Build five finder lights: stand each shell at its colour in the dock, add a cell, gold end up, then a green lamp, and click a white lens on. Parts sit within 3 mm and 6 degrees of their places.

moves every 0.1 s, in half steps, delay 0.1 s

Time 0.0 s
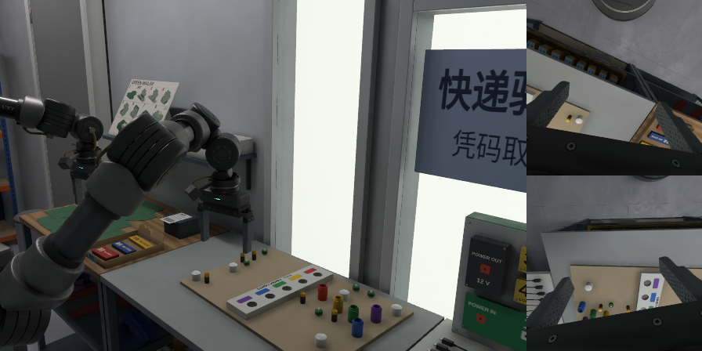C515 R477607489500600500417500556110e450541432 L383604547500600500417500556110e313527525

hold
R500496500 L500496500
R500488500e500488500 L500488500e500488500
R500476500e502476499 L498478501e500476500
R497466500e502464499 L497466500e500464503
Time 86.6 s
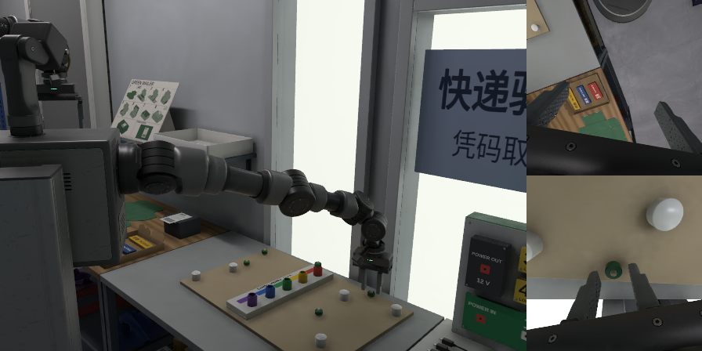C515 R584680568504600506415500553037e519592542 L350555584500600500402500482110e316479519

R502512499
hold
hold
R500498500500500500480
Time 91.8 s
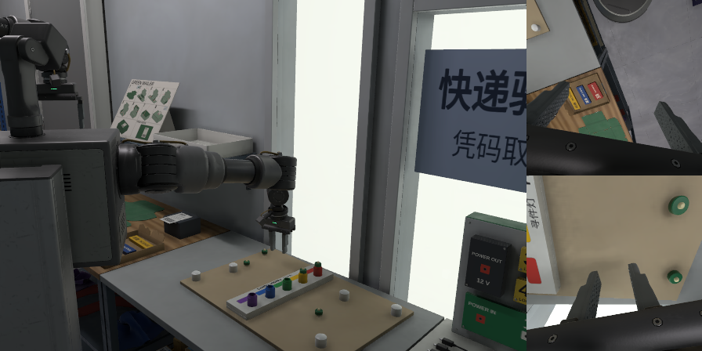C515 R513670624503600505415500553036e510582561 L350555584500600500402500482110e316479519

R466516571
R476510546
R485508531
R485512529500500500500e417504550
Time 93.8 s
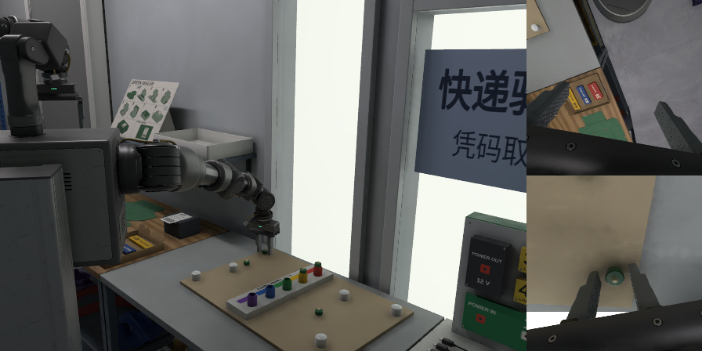C515 R502682647504600506415500553036e470594586 L350555584500600500402500482110e316479519

hold
hold
hold
hold
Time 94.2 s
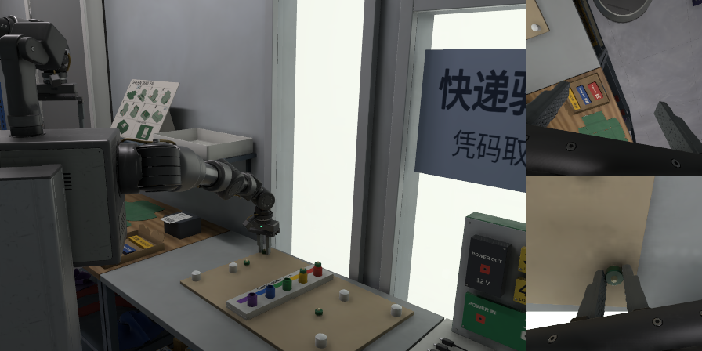C515 R502682647504600506415500553022e469594586 L350555584500600500402500482110e316479519

hold
R502498496500500500495
R507490481500502500500e540460497
R510478462e589428482
R511472438e633428452
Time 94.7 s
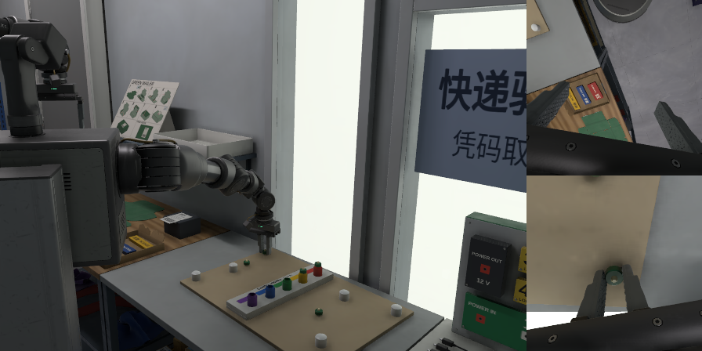C515 R503681645504600506416500554021e473591586 L350555584500600500402500482110e316479519

R513472423498498501500
R518474411
R521476398
R521480392
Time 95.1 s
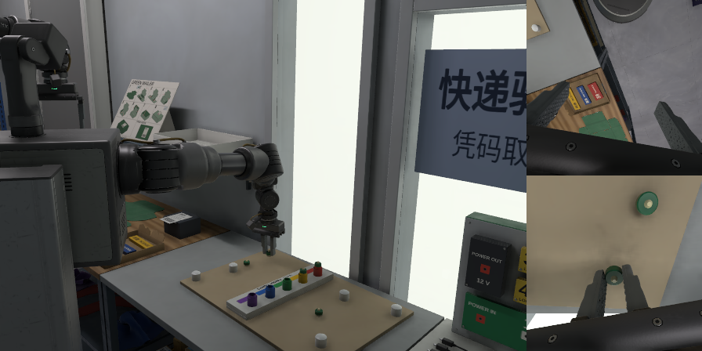C515 R507676628504600506415501553021e500578573 L350555584500600500402500482110e316479519

R523482391
R523482388
R523482388
R523482391
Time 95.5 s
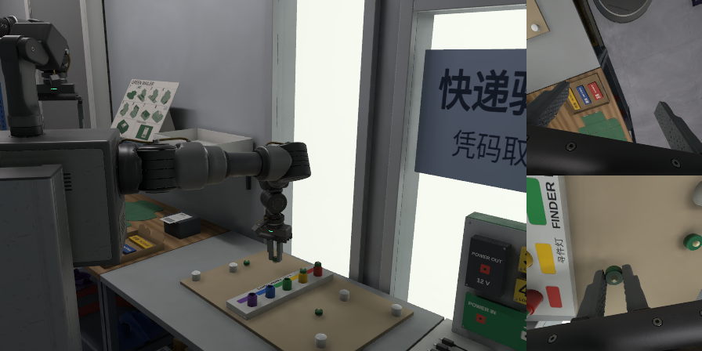C515 R511672608504600506415501553021e518573552 L350555584500600500402500482110e316479519

R522482390500500500500
R520482397
R519484405
R516486423
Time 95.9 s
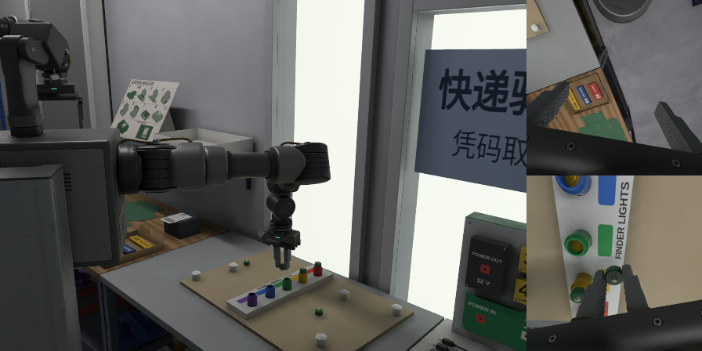C515 R516668585505600506415500553021e529569530 L350555584500600500402500482110e316479519

R513490441
R507494462498500501500
hold
R500500497
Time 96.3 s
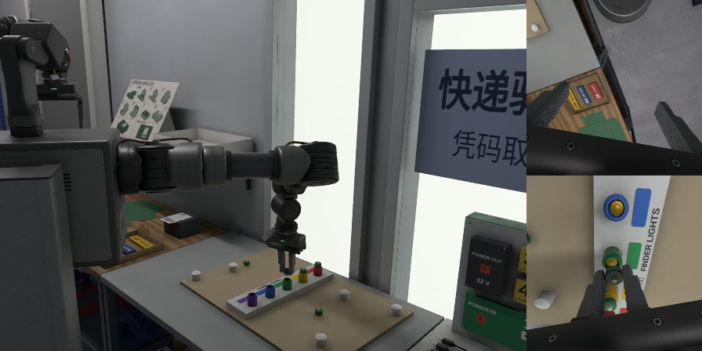C515 R519665572504600506415500553021e532566518 L350555584500600500402500482110e316479519

hold
hold
R499504498
R500514497
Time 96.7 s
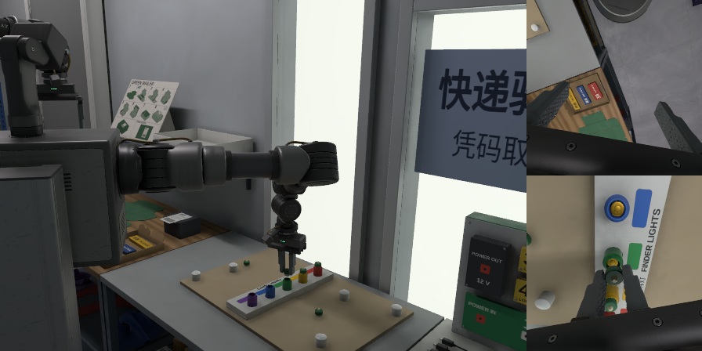C515 R519665572504600506415500553021e532566517 L350555584500600500402500482110e316479519

R502522499
R500524500
R500518500
hold
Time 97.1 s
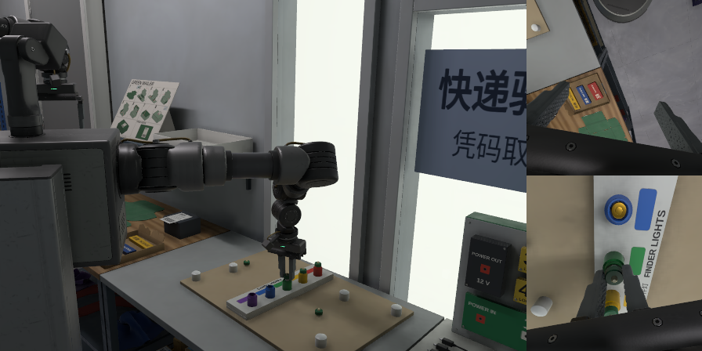C515 R519669572504600506415500553021e531567519 L350555584500600500402500482110e316479519

R499502498
hold
R500500500500500500510
hold
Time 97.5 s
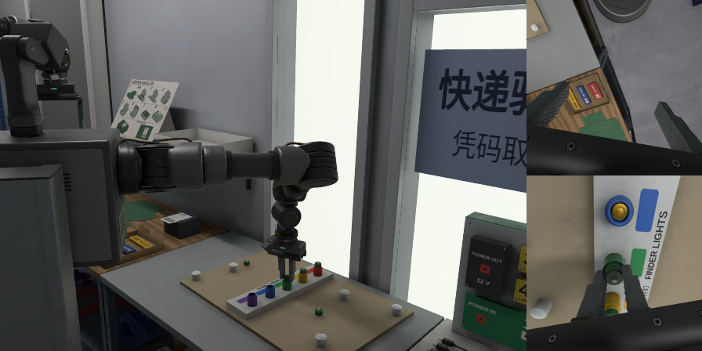C515 R519671572504600506415500553021e531567519 L350555584500600500402500482110e316479519

hold
hold
hold
R497482500
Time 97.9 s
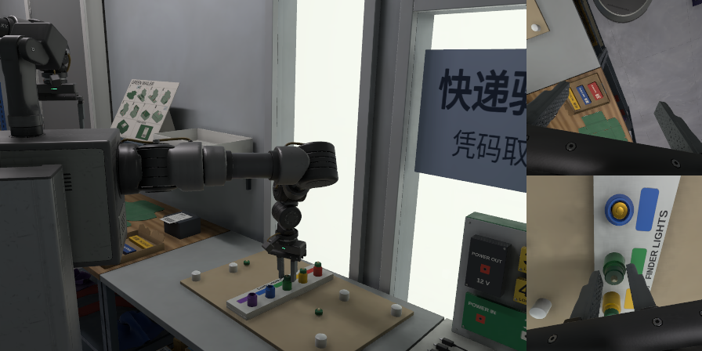C515 R519671572504600506415500553031e531567519 L350555584500600500402500482110e316479519

R498456501
R487456519
R468478551498500501505
R450502580
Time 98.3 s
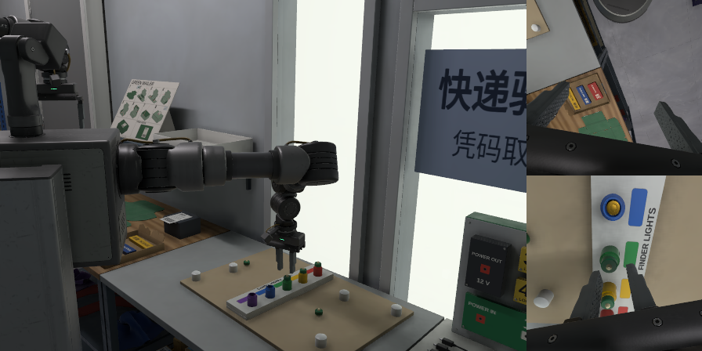C515 R517664575504600506415500553031e532566518 L350555584500600500402500482110e316479519

R443516593496500501500e470516607
R440524596e458514614
R438522597498500501500
R437524593498500501500
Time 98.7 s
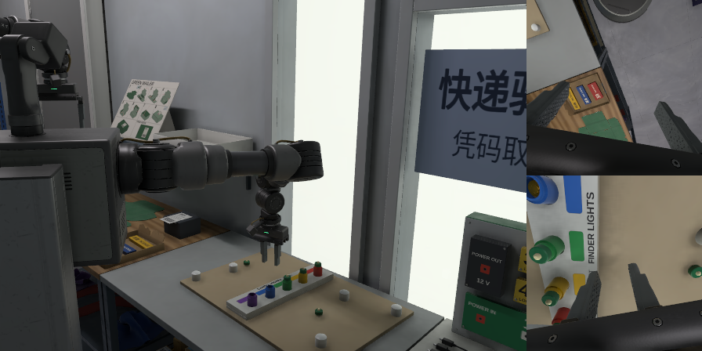C515 R507667592503600504415500553036e525569539 L350555584500600500402500482110e316479519

R439522592497500503500
R443522591
R448522584498500501500
R455518570498500501500e438512569
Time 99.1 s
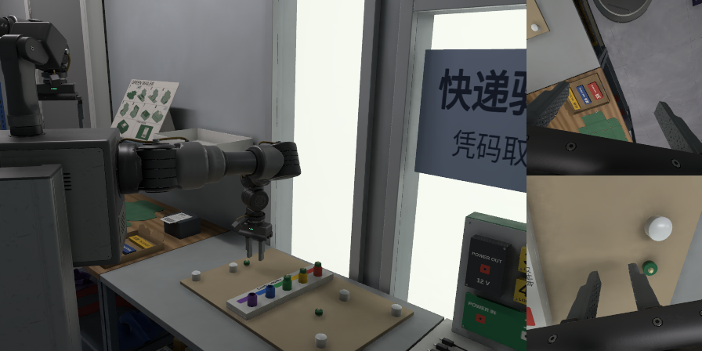C515 R492672614501600501415500553036e512574560 L350555584500600500402500482110e316479519

R465512554498500501500
R479504531
R491502511
hold
